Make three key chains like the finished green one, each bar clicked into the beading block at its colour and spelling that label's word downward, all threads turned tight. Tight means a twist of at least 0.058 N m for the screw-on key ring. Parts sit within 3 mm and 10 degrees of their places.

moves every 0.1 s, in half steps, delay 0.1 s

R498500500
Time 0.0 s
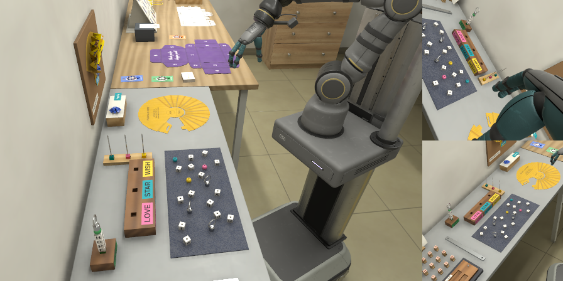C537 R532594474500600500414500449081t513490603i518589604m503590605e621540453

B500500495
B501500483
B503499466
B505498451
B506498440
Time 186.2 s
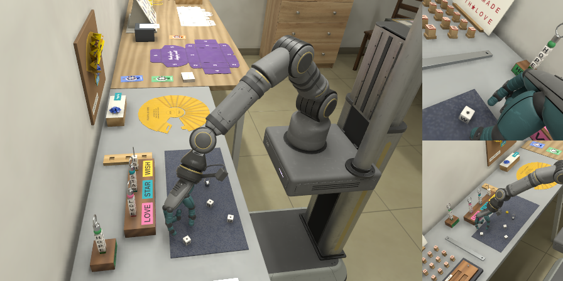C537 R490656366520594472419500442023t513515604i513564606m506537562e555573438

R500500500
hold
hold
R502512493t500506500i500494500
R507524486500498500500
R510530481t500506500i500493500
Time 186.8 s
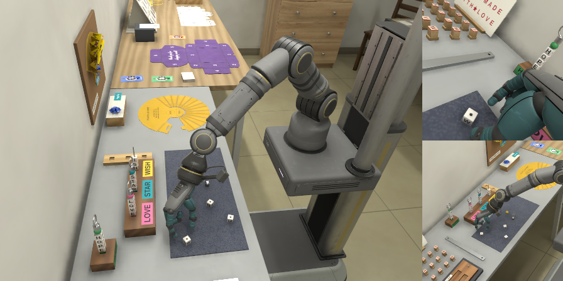C537 R491657366520594472419500441021t513516605i513563606m506537562e555574437

R512528483t500505500i500493500
R510520489t500504500i500493500
Rt500504500i500493500
Rt500504500i501493500
Rt500504500i501493500
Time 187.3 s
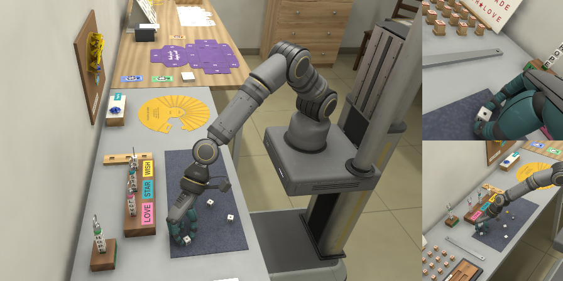C537 R493662363520594472420500441008t513523605i513552606m506537562e553576436

Rt500501500
Rt500504499i501494498
Rt500509497i501490496m500500498
R499494502t501513496i502489495m500500497
R495470505
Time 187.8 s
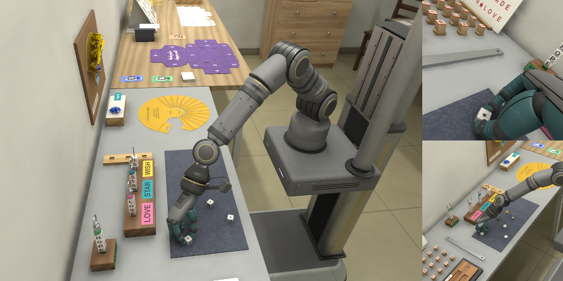C537 R493662363520594472420500441005t513524605i514548606m506537562e553576436

R492444517500502500500t501513497i502488496m500500497
R476432545500508500500m500500497
R462436580500516500500e526464531
R448444606500522500500
R443450617500524498500t502512496i502487495m500500497
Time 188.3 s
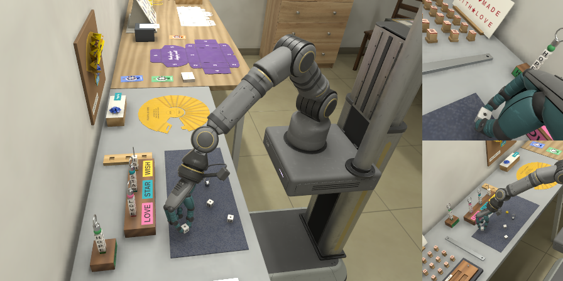C537 R490653368519594472418500443004t513526605i514548606m506537557e556572438

R441454624500524498500
R441456624500524500500
R439456625500524500500
R441456624500524500500m500501499
R439456625500526500500
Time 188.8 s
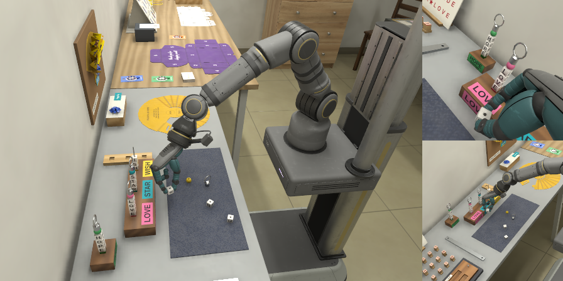C537 R479644390515594468410500457004t513525604i514548606m506537554e559567447

R439456625500526500500
R439456625502526500500
R438456621502524500500
R426462599500524500500
R415470573500522500500
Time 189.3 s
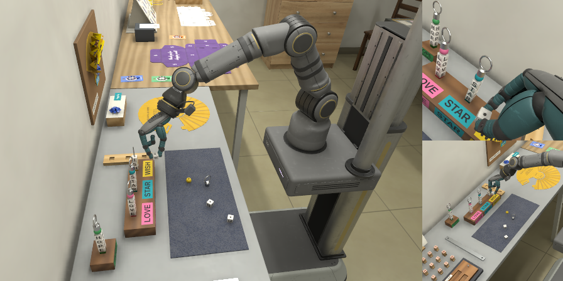C537 R467636414509594467404500473005t513525604i514548606m506538553e559565453

R419482539500518500500
R434492515500514500500
R457496502
hold
hold
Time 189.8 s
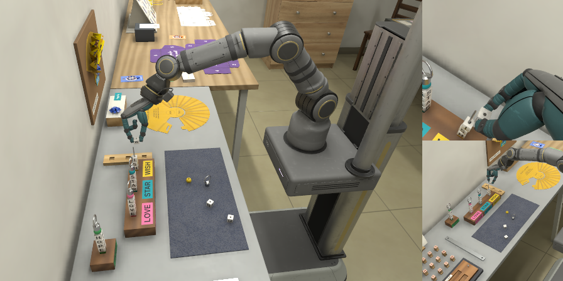C537 R453632422506594466401500484005t513526604i514548606m506538553e551570452

Rt503512497m500500499
hold
hold
R499502488500504500500
R499504478502510500500
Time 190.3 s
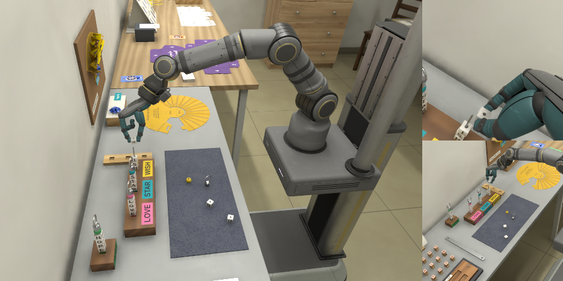C537 R452632422505594466401500485005t514525605i514548606m506538552e551571452

R499508478e504504476
R500512485e503504481
R501518496
R500524500
R500532500
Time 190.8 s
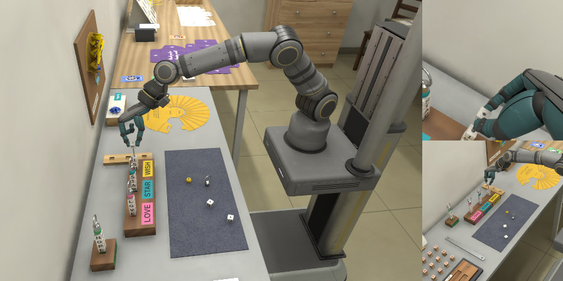C537 R451634419504594466401500489005t514525605i514548606m506538552e551571449

R500538500
R500538502
R500534502
R500522502
hold
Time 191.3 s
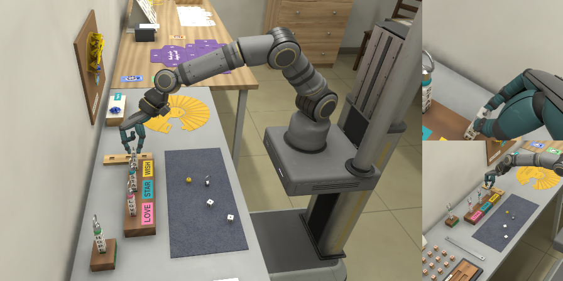C537 R451640419504594466401500489005t515525605i514548606m506538552e549573449

hold
hold
hold
R500502500t500510497i500491497
Rt500503499i500497499
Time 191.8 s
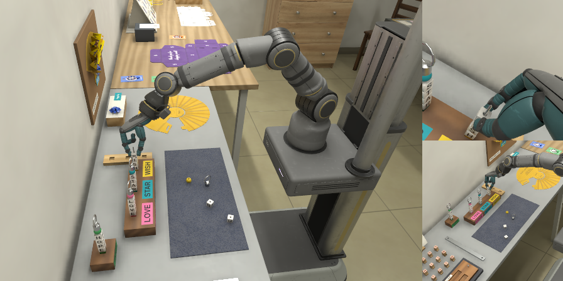C537 R452642419504594466401500489005t515525605i514548606m506538552e549573449

Rt500499500i500501500
Rt500499500i501501500
Rt500498500i500502500
Rt500498500i500502500
Rt500494500i500507500m500500501
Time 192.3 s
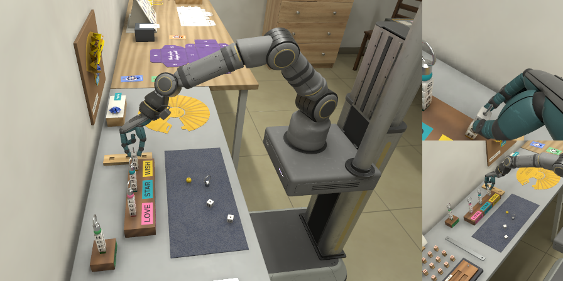C537 R452642419504594466401500489008t514523605i514550606m506538552e549573449

R499498504t499490500i499512500m500500502
R503490522i499513499m500499506
R512484540500498502500t499495499m500500506
R542482543504490501500t499499499m500500505
R577490534507480502500t499501500i500501500m500500505
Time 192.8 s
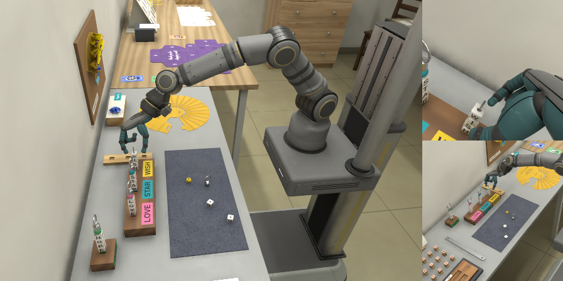C537 R452641422504594466401500489024t514514605i513564605m506537558e550572450

R601510510511472503500
R613532490514466505500
R615552475516464504500
R615560467516464504500
R609562466515466502500
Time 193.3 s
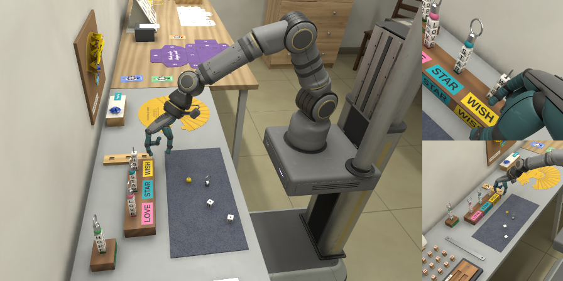C537 R472645423506597475405499470023t513515605i513564605m506537562e560564456

R599558469513470503500
R580548476511474501500
R560536483506480500500
R537522491504488501500
hold
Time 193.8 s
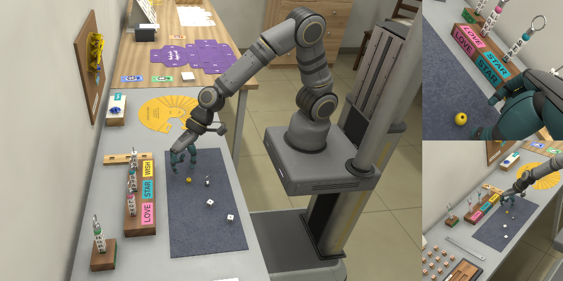C537 R488655418508598484412500453023t513515605i513564605m506537562e565561458

hold
R502500500
hold
hold
R500512494t500503500i500497500
R503526487t500506500i500495500
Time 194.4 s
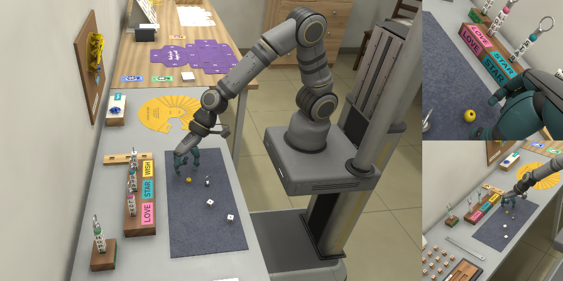C537 R490656417508598484412500452023t513515605i513564605m506537562e565561458

R504534483
R506534484t500505500i500495500
Rt500505500i500495500
R503512495t500505500i500495500
Rt500505500i500495500
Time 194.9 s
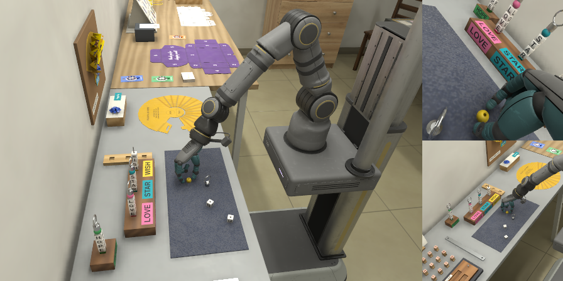C537 R491662415508598485412500452012t513522605i513557605m506537562e562562458

Rt500505500i500495500
Rt500505500i500495500
hold
Rt500504499i501496499m500500499
Rm500500498
Rm500500497
Ri500497499
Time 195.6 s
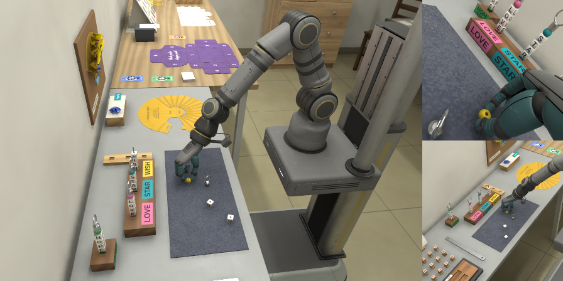C537 R491662414508598484412500452006t513526605i513552606m506537561e562562458

hold
R498496500
R497472503
R486444503500502500500
R461420508500510500500
R432412515500518498500
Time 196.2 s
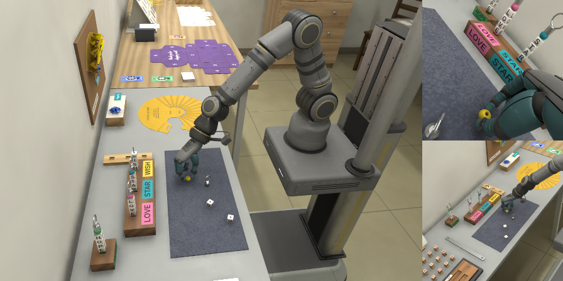C537 R490659415508598484412500452005t513527605i513552606m506537559e564562457

R408412521500526498500
R395414524500530498500
R388414524502532500500
R387418524502532500500e466526461
R387430524500530502500e455536460
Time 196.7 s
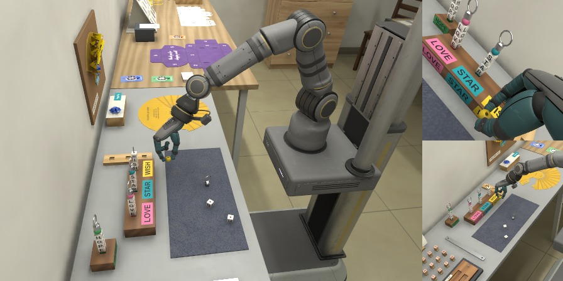C537 R474642418507598483406500466005t513527605i513552606m506537559e563562453

R390448523500528502500e446542464
R406468520500522502500
R427484514500516502500
R455494509
hold
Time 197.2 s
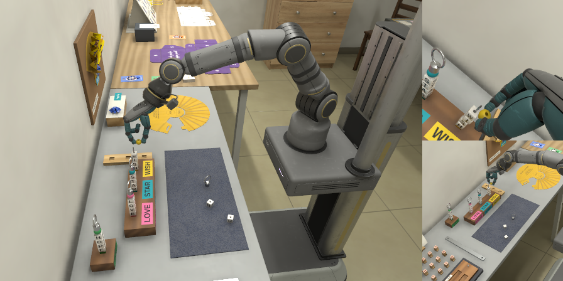C537 R454632422504598483402501482005t513527605i513552606m506537559e554570447

hold
R497500503498502500500
hold
hold
R501500487500500498500
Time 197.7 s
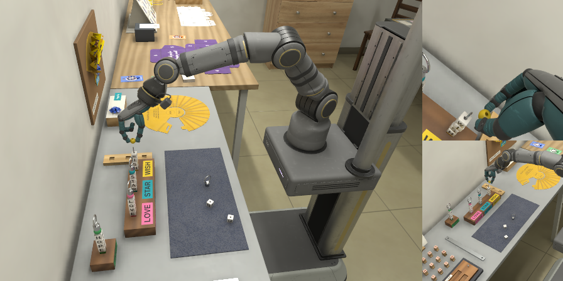C537 R452632422503598482401500485005t513527605i513552606m506537559e552571446

R502500475499500496500
R502506477
R503512487499500496500
R501518496
R500522498
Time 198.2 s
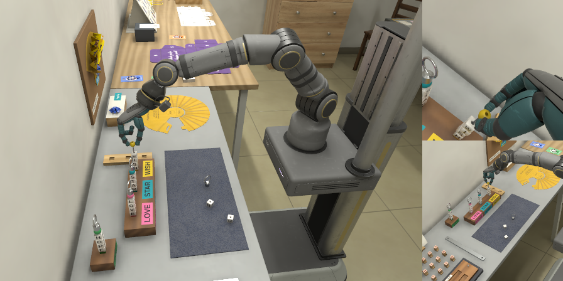C537 R452633419505598482401502485005t513527605i513552606m506537559e551572445

R500526500
R500526502
R500520502
hold
hold
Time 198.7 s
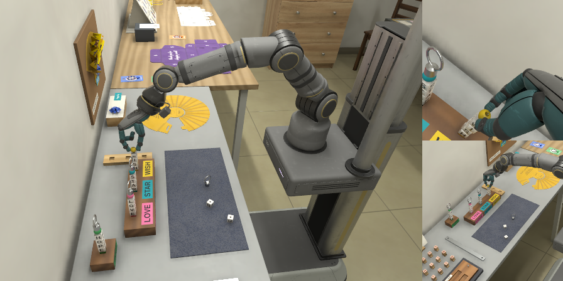C537 R452638419505598482401502485005t513527605i513552606m506537559e551573445

hold
hold
R500500502t500503499m500500499
R500502502t500501500i500499500
Rt500499500i500501500m500500501
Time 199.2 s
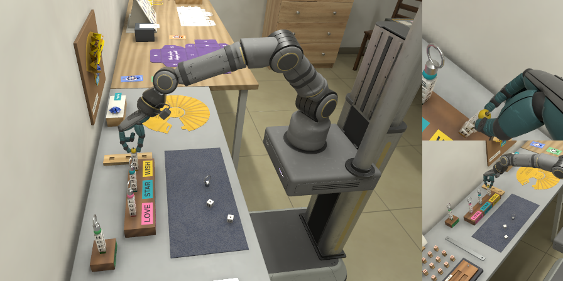C537 R452638419505598482401502485006t513526605i513552606m506537559e550573445

Rt500499500i500502500m500500501
Rt500498500i500502500
Rt500497500i500503500
Rt500494500i500505500
R499498504t500493500i500507500m500500501
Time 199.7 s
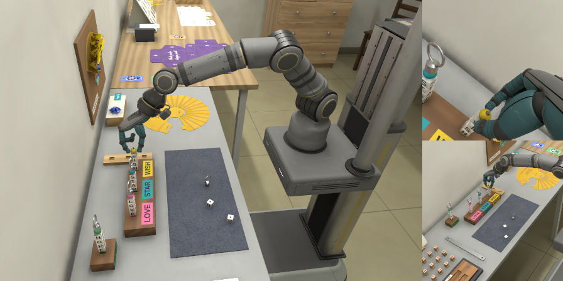C537 R452639419505598482401502485010t513524605i513555606m506537560e550573445

R497494519
R494494534498500500500m499500502
R496504540487506499500
R498520533477510500500
R500534525467514498500m500500501
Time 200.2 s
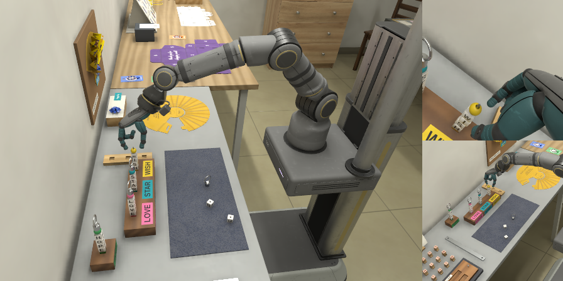C537 R452639423505598479401502486019t513518605i513561606m505537561e550573447

R500542516463516499500
R501544514463516499500
R501540512467516500500
R502528508475512500500
hold
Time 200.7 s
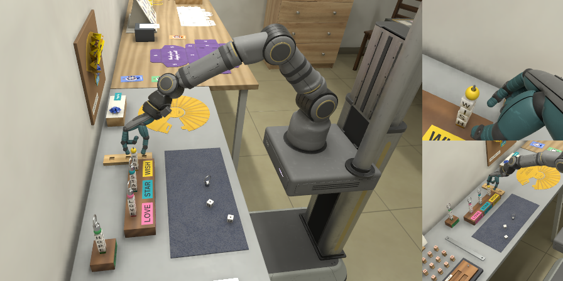C537 R452646425502590457400500495019t513517605i513561606m505537562e548572455

hold
hold
hold
hold
R499502488t500505500i500496500
R500506475t500507500i500494500
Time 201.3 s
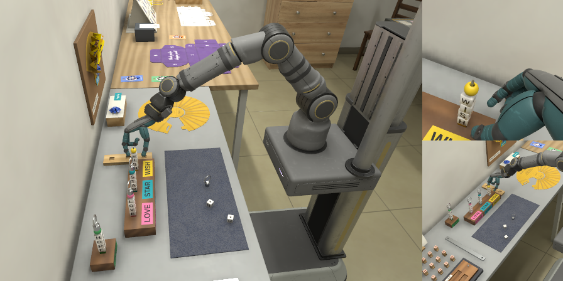C537 R452648425501588453400500498019t513517605i513561606m505537562e547572457

R500510469i500494500
R500512469t500506499i500493499
R500508477t500506500i500493500
R500506484t500505500i500494500
Rt500505500i500495500
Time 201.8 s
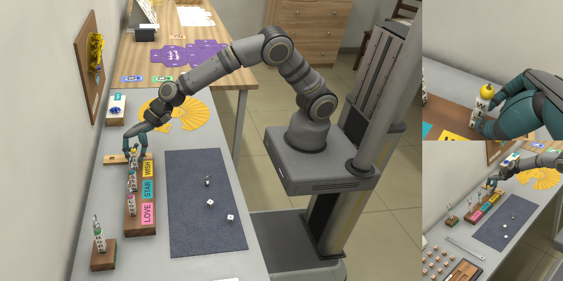C537 R452649421501588453400500498007t513526605i513553605m505537562e546573455

R500502494t500503499i500497499
Rt501507497i501493497m500500498
R500502498500496500500t501509497i501491497m500500497
R500500500500486500500
R498498500500478500500t501509498m500500497
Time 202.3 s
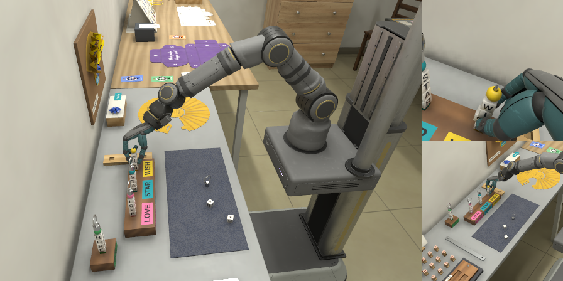C537 R452650419501588453400500497004t513527604i513550605m505537561e546574455

R498498500500478500500
Rm500500497
hold
hold
Rm500500498
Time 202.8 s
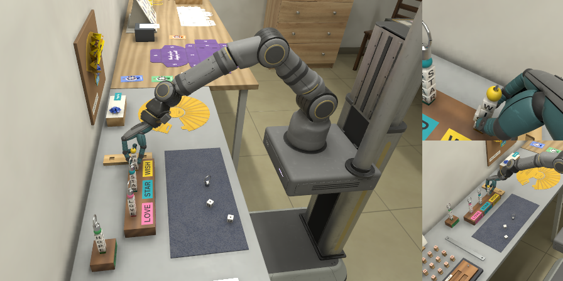C537 R452650419507588454401500486004t513528605i513551606m505537557e544575456

hold
R500498502
R501498504500504500500m500500498
R501498506500508500500
R500500508500512500500
R500500508500514500500
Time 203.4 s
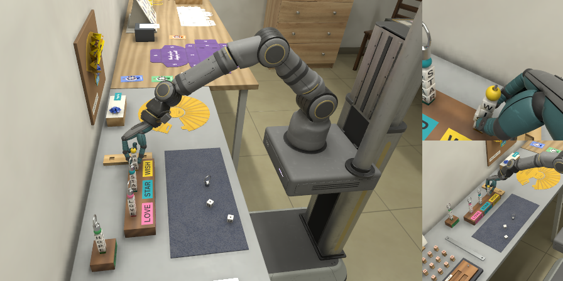C537 R452650419506588453401500487004t513528605i513551606m505537554e544575456

hold
hold
hold
hold
Rt501507498i501493498m500500499
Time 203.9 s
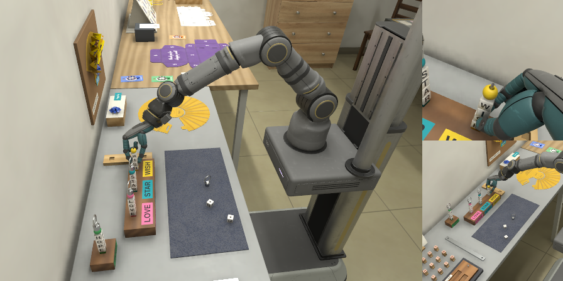C537 R452650420503588453400500493004t513528605i513551606m505537554e546574456

R500502502t500502499i500498499
Rt500499500i500501500m500500501
Rt500499500i500501500m500500501
R500500500t500498500i500502500
Rt500497500i500502500
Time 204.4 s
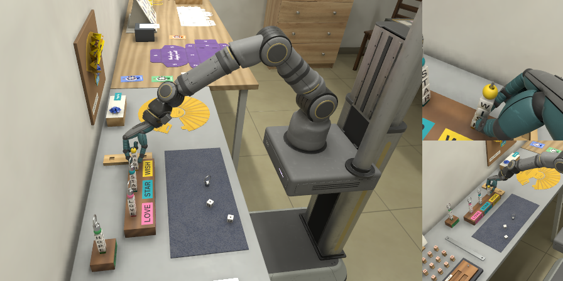C537 R452650420503588453400500494006t513526605i513552606m505537554e546574456

Rt500494500i500506500m500500501
R499498504t500490500i500510500m500501503
R503490522t500489500i500512500m500499506
R510482541500494500500m500499506
R528480545500482500500m500499505e514482523
